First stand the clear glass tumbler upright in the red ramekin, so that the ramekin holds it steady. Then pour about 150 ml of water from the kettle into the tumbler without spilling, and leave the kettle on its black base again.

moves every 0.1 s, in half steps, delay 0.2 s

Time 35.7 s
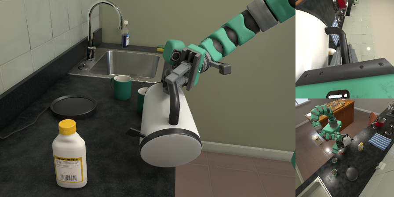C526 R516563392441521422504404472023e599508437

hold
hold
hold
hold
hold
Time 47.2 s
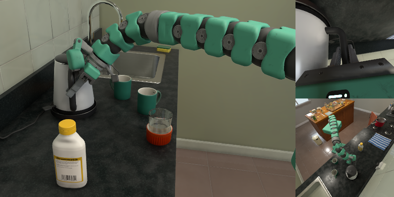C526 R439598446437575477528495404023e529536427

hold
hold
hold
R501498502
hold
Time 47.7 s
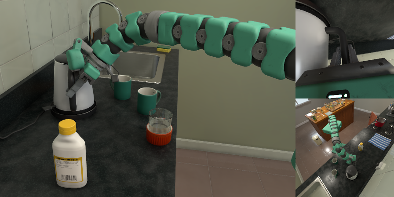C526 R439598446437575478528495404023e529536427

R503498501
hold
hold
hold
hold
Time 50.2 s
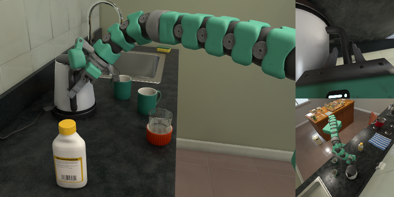C526 R441597447437574476528493404045e530535429

R554436521
R556430520
R552434520
R542450518
R530468512
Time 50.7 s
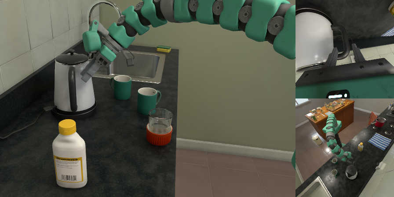C526 R454581452437574476528493404045e540516431

R516480506
hold
hold
R500496500
hold
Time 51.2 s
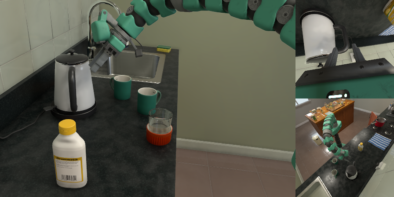C526 R458577453438574475528492404045e543512432

hold
hold
hold
hold
hold
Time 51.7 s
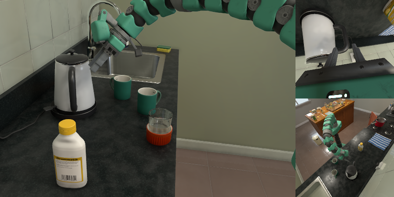C526 R458577453438574475528492404045e543512432

hold
hold
hold
hold
hold
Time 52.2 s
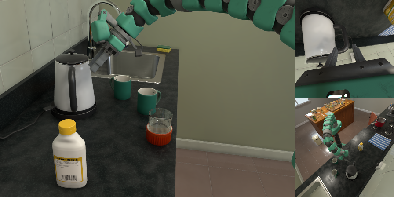C526 R458577453438574475528492404045e543512432

hold
hold
hold
hold
hold
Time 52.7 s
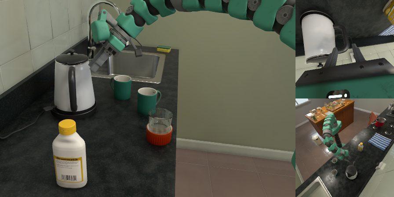C526 R458577453438574475528492404045e543512432

hold
hold
hold
hold
hold
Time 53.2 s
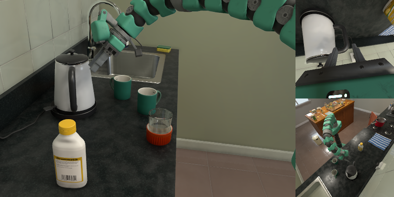C526 R458577453438574475528492404045e543512432

hold
hold
hold
hold
hold
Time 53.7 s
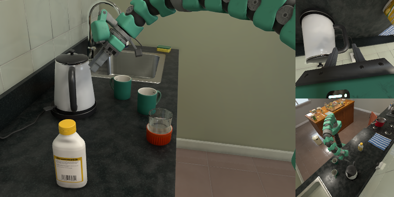C526 R458577453438574475528492404045e543512432

hold
hold
hold
hold
hold
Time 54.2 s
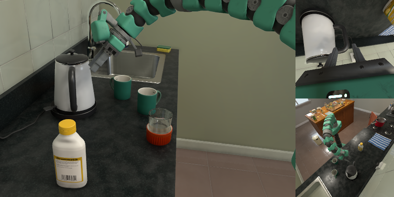C526 R458577453438574475528492404045e543512432

hold
hold
hold
hold
hold
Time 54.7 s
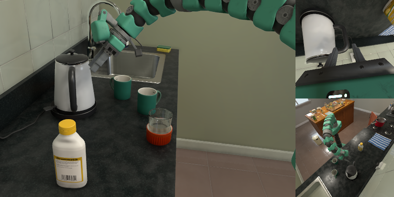C526 R458577453438574475528492404045e543512432

hold
hold
hold
hold
hold
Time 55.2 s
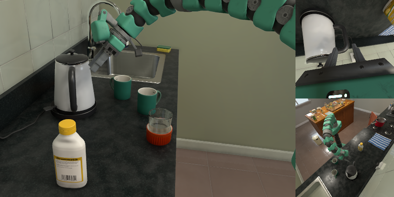C526 R458577453438574475528492404045e543512432

hold
hold
hold
hold
hold
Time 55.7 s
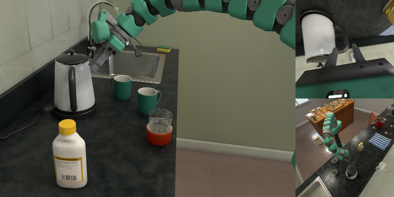C526 R458577453438574475528492404045e543512432

hold
hold
hold
hold
hold
